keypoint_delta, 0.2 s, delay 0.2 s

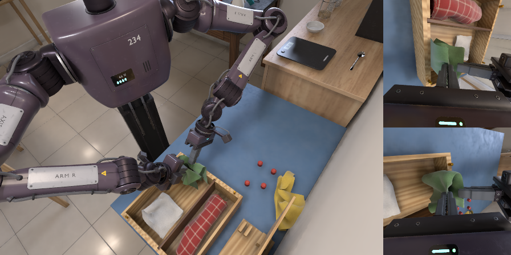R -110 753 367, 39 80 46, 53 -60 60, 2. L -76 751 402, -39 80 -46, -52 -60 -60, 2. Base. Camera 901, -8 80 59, 99 10 0

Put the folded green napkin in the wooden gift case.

R504509503503496504498502498 L503509505503504503498498497 B500500500
